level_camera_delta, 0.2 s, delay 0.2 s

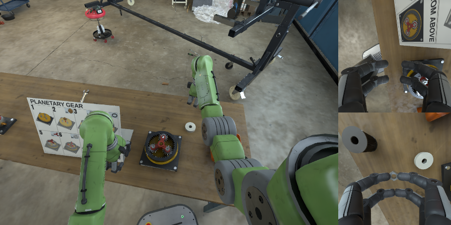R 144 652 563, 0 100 0, -44 0 -90, 12, tips 19 -15 131, 18 13 131, -18 7 128, -18 -7 128. L -200 615 224, 0 100 0, 30 0 95, 25, tips 18 20 131, 18 -20 131, -18 -19 131, -18 19 130. Base. Head -13 53. Camera 755, 0 80 60, 100 0 0

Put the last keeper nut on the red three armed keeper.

R483500482500508500488t500505498i500492496m500499499r500501499 L500500500500500500501t500500500i500500500m500500500r500500500 B500500500
